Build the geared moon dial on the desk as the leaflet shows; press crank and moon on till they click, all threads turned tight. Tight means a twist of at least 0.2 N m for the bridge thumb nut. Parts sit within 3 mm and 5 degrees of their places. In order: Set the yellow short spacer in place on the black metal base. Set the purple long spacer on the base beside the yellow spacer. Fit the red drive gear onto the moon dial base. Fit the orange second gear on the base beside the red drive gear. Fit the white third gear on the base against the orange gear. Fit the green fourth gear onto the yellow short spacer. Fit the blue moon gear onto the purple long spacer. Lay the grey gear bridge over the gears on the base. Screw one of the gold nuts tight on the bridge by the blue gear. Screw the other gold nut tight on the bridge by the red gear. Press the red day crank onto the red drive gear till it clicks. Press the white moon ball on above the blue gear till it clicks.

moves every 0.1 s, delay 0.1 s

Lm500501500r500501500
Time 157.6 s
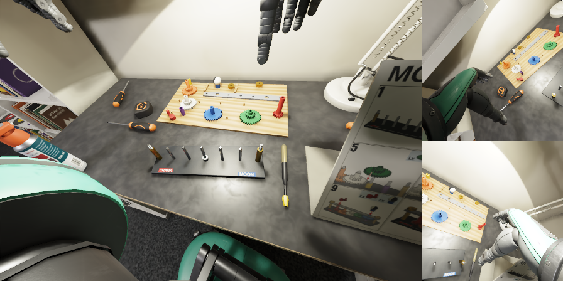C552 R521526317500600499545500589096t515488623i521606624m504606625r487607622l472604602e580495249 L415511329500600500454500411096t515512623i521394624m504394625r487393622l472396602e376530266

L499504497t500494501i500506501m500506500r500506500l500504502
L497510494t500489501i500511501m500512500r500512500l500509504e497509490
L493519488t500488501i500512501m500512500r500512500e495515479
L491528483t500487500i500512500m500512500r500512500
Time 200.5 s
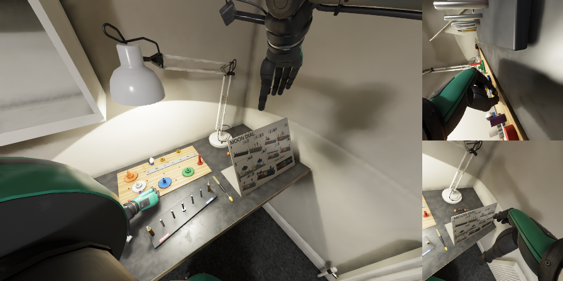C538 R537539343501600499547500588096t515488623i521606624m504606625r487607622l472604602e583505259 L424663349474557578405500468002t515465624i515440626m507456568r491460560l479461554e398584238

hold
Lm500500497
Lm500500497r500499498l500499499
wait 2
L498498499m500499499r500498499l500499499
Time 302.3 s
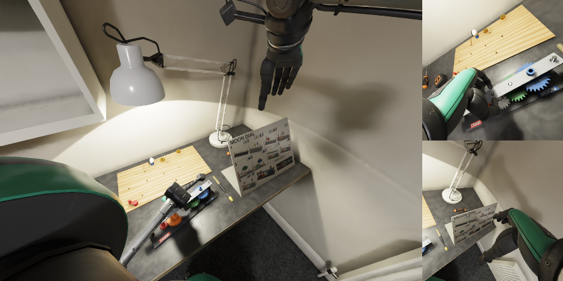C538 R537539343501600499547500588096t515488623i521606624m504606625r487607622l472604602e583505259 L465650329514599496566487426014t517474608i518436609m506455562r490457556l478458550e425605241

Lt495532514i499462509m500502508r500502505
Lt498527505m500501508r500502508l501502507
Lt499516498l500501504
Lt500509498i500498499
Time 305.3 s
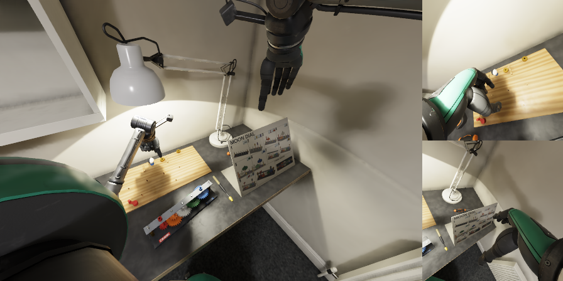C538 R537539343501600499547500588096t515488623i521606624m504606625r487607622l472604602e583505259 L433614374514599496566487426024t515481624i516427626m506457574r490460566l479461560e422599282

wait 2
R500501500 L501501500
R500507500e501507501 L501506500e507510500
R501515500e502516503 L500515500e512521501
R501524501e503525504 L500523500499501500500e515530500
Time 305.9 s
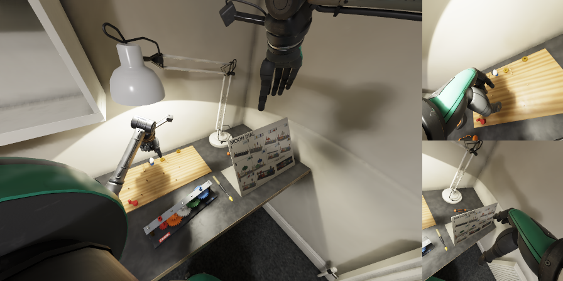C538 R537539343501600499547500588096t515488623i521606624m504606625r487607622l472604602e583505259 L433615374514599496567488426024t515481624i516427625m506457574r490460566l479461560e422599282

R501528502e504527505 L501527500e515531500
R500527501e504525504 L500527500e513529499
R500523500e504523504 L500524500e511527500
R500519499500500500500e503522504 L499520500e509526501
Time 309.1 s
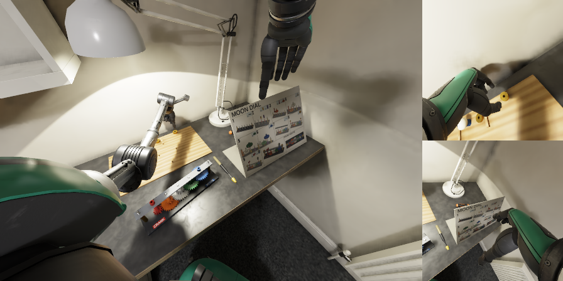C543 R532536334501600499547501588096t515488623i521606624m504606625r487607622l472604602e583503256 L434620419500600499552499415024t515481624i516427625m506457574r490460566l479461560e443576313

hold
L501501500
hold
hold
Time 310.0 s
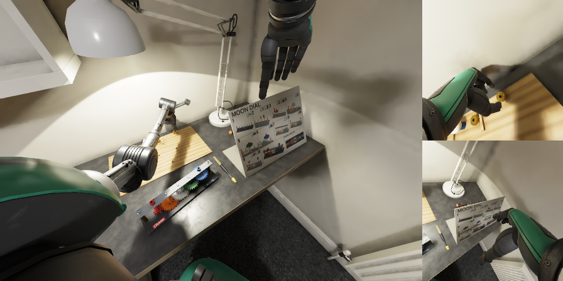C543 R532536334500600499547501588096t515488623i521606624m504606625r487607622l472604602e583503256 L434625420500600500552500414024t515481624i516427625m506457574r490460566l479461560e443577313

L499518498t500495500i500505500
L499512499t500495500
L500506500t500495500i500505500
L500502500t500496500i500505500
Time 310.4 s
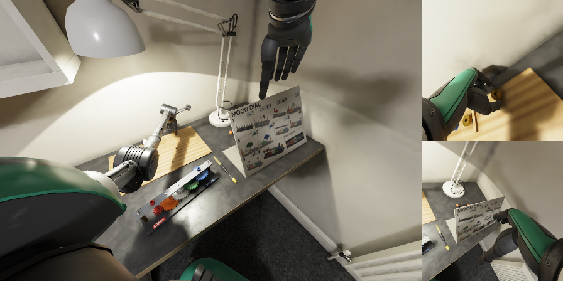C543 R532536334500600499547501588096t515488623i521606624m504606625r487607622l472604602e583503256 L434632419500600500552500414018t515477624i516431626m506457574r490460566l479461560e443577313

Lt500496500i500505500
Lt500495500i500501500
Lt500496499i500505499
Lt501491497i501510497m500500497r500500497l500500498
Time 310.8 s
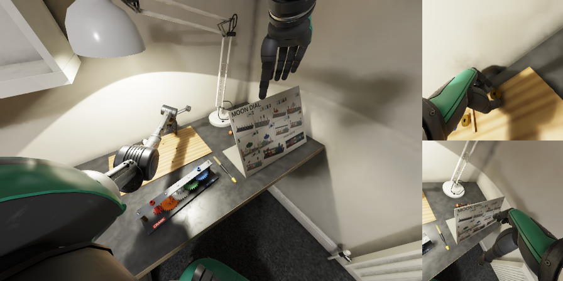C543 R532536334500600499547501588096t515488623i521606624m504606625r487607622l472604602e583503256 L434633419500600500552500414013t515473625i516433626m506457574r490460566l479461560e444577313

Lt501488496i502514495
Li502513496m500500497r500500497l501500497
Lt501487497m500500497r500500497
Li501512497m500500497r500500497l501499497
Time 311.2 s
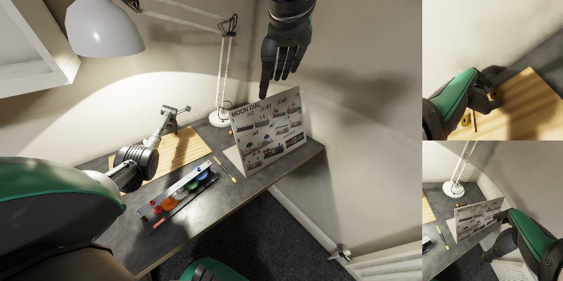C543 R532536334500600499547501588096t515488623i521606624m504606625r487607622l472604602e583503256 L434633419500600500552500414012t515473624i516436625m506457571r490460563l479461557e444577313

Lm500500497r500500497
hold
Lm500500497r500499497l500500498
L500499500
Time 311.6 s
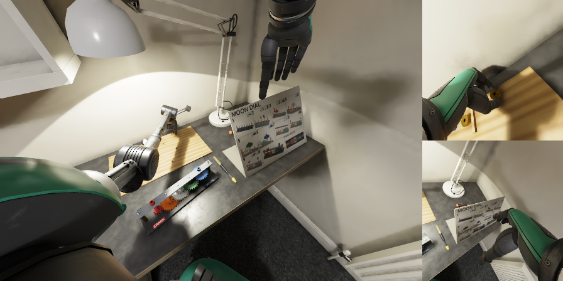C543 R532536334500600499547501588096t515488623i521606624m504606625r487607622l472604602e583503256 L434633419500600500552500414011t515472624i515435625m506457567r490460560l479460554e444577313

Lm500500497l500500498
Lm500499498r499499498l500499498
hold
hold
L500493500m500499499r500498499l500499500
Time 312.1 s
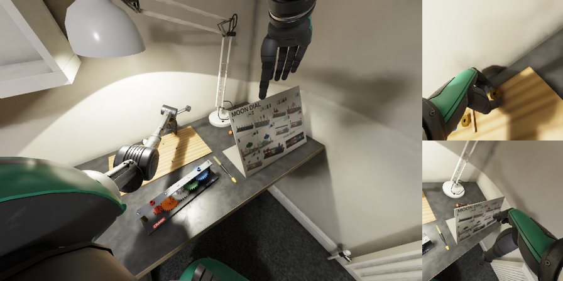C543 R532536334500600499547501588096t515488623i521606624m504606625r487607622l472604602e583503256 L434633419500600500552500414012t515472624i515435625m506456564r490459557l479459551e444577313

L500485500
L500477499
L502472496500501499500
L506466490500503499500
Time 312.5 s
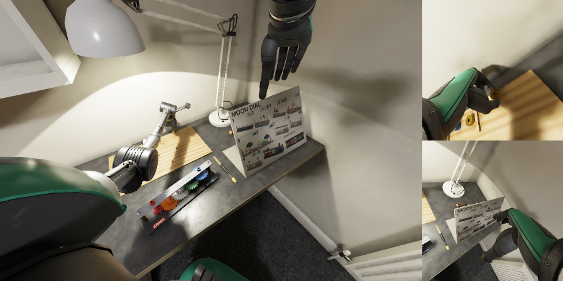C543 R532536334500600499547501588096t515488623i521606624m504606625r487607622l472604602e583503256 L434628419500600500552500414012t515472624i515435625m506455563r490457556l478458551e443577312

L511463482500505500500
L519467472500508500500
L525474464500510500500
L529483458499510499500
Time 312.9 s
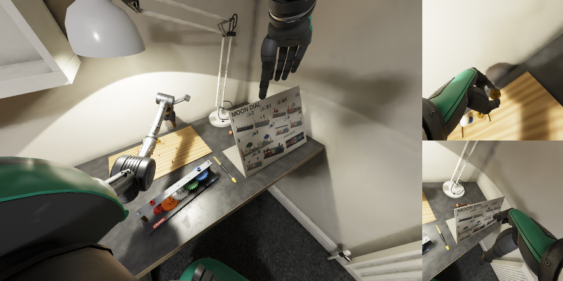C543 R532536334500600499547501588096t515488623i521606624m504606625r487607622l472604602e583503256 L439614413500600501546501411012t515472624i515435625m506455563r490457556l478458551e440584307

L530490455499510499500
L532496454499510500500
L532499454499510500500
L532500454499509499500
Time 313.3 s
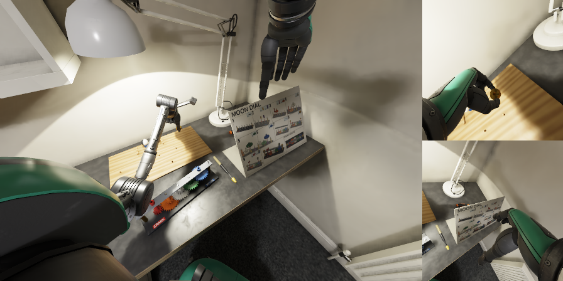C543 R532536334500600499547501588096t515488623i521606624m504606625r487607622l472604602e583503256 L451609395500600501533501405012t515472624i515435625m506455563r490457556l478458551e439594295

L531500455499507499500
L528499460499505500500
L524499466499504500500
L522498470
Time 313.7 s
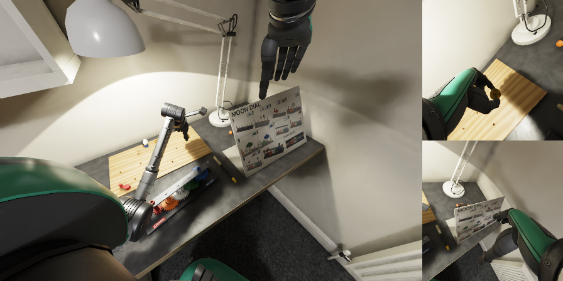C543 R532536334500600499547501588096t515488623i521606624m504606625r487607622l472604602e583503256 L462609379501600501523501403012t515472624i515435625m506455563r490457556l478458551e439601284

L523497470499502500500e502506487
L527495466e503506487
L531494461
L533494459
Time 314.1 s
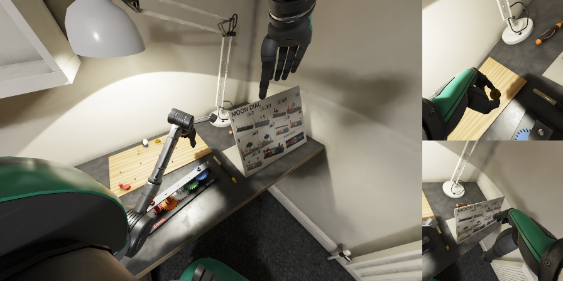C543 R532536334500600499547501588096t515488623i521606624m504606625r487607622l472604602e583503256 L472608366500600501520501402012t515472624i515435625m506455563r490457556l478458551e440604277

L532497460
L526501467
L519505476e498502491
R499500500 L510506487e494500496
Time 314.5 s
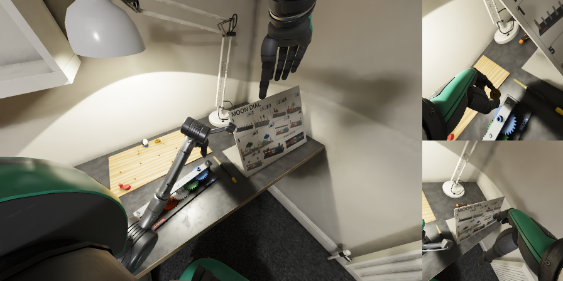C543 R532536334500600499547501588096t515488623i521606624m504606625r487607622l472604602e583503256 L486607348500600500520500402012t515472624i515435625m506455563r490457556l478458551e444607271

L504505495t500488497i502513496e495500498
L501503499
hold
hold
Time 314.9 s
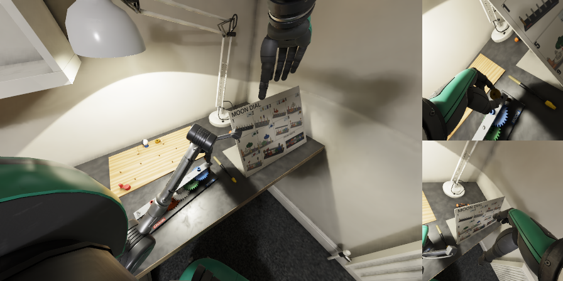C543 R532536334501600499547501588096t515488623i521606624m504606625r487607622l472604602e583503256 L489609345500600500520500402012t515472624i515435625m506455563r490457556l478458551e442607270

hold
hold
L500501499
L501503499501500500500
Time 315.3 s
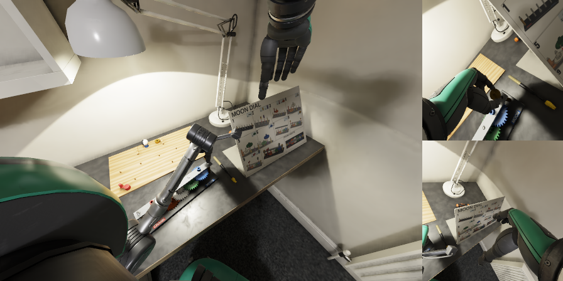C543 R532536334501600499547501588096t515488623i521606624m504606625r487607622l472604602e583503256 L489609345500600500520500402012t514472624i515436625m506455563r490457556l478458551e442607270

L501505498
L501505498501500501500
L500505498
L500505499
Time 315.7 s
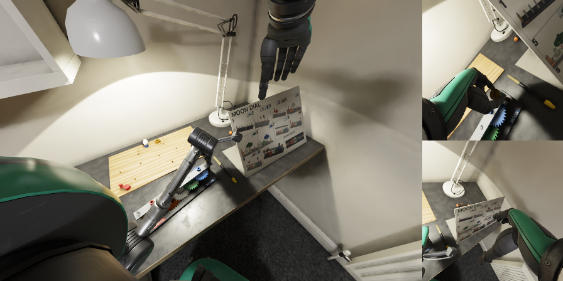C543 R532536334500600499547501588096t515488623i521606624m504606625r487607622l472604602e583503256 L489611344500600501520501402012t514472624i515436625m506455563r490457556l478458551e441607268

L500505500
L500505500
L500505500
L500505499
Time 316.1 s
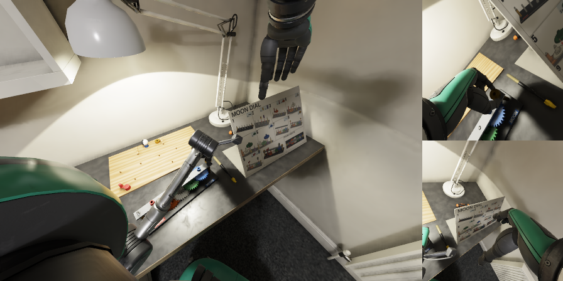C543 R532536334500600499547501588096t515488623i521606624m504606625r487607622l472604602e583503256 L489613344500600501520501402012t514472624i515436625m506455563r490457556l478458551e441607267

L500505499
hold
hold
hold
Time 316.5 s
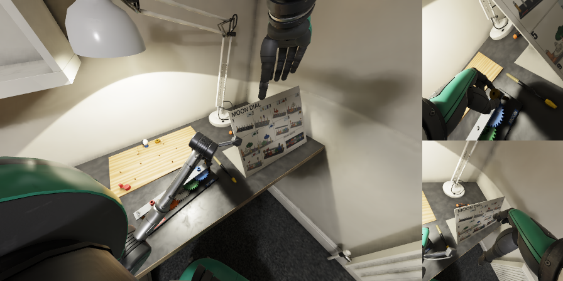C543 R532536334501600499547501588096t515488623i521606624m504606625r487607622l472604602e583503256 L489615344499600501520501402012t514472624i515435625m506455563r490457556l478458551e440607266

hold
L501497500t501494499i501507499
L501495500499500499500t500501500i500501500
Li500499500
L499497501t500502500i500499500
L489499504t500502500i500498500
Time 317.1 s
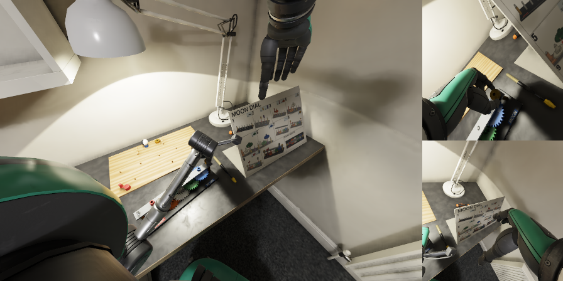C543 R532536334501600499547501588096t515488623i521606624m504606625r487607622l472604602e583503256 L489614344500600500520500402014t513473624i515434626m506455563r490457556l478458551e441607267

L480499505t500503500
L485499491t500505500i500495500m500501504r500502503l500501501
L501500476t501504500m500502507r500503504l501502505
L524500481t501502500m500502508r500502507l500501504
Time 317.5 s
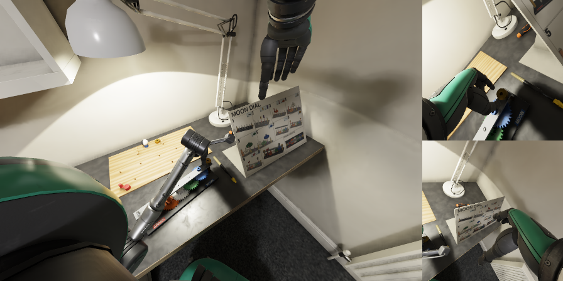C543 R532536334500600499547501588096t515488623i521606624m504606625r487607622l472604602e583503256 L484614344501600500520500402019t513477624i515430626m506455564r490457557l478459551e438607265

L538499499t501500500m500500506l500501503e519500519
L530499520i502503499m500500504r500500504l500500502e517497530
L507501529i503512499
L478500520i501503499m500500502r500500502l501500502
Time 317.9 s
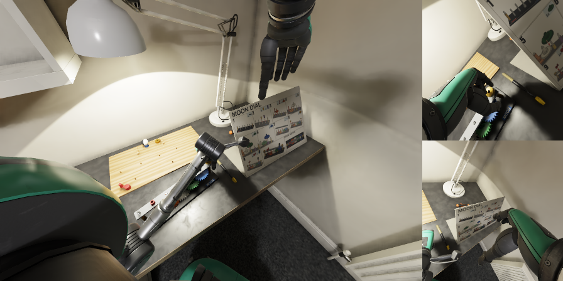C543 R532536334501600499547501588096t515488623i521606624m504606625r487607622l472604602e583503256 L494614343500600500520500402024t514479624i515425626m506457572r490460564l478460556e443607269

L462499500r500500502
L472499479l500500502
L494499471
L523500481
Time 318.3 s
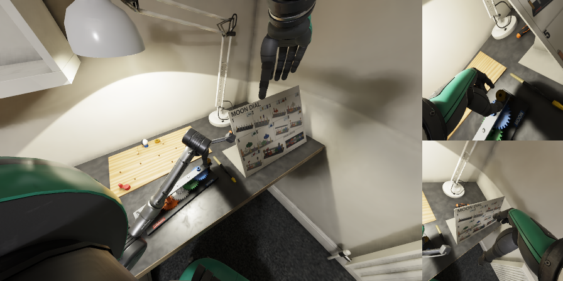C543 R532536334500600499547501588096t515488623i521606624m504606625r487607622l472604602e583503256 L484614344501600500520500402023t516481625i516428625m506457574r490460566l479460558e436607266

L538500500l501501501
L530500519i501503500
L508500528i502511500
L478500519i500503500
